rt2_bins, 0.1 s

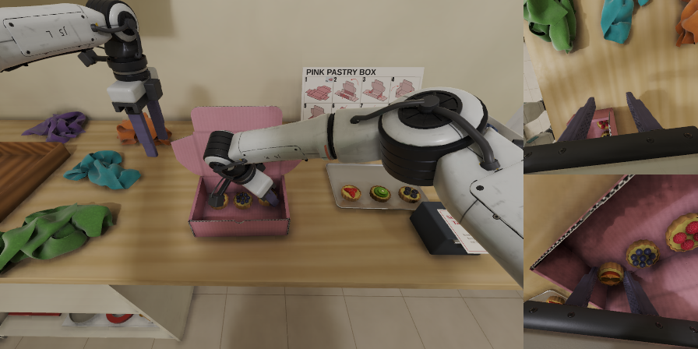R 562 -10 34, 34 -33 -88, 69 72 0, 54. L 610 273 184, 1 4 -100, 100 -1 1, 64. Base. Camera 153 0 506, 73 1 -69, 1 -100 0

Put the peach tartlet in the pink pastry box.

0 128 128 125 128 128 128 151 128 128 128 128 128 128 127 128 128 128
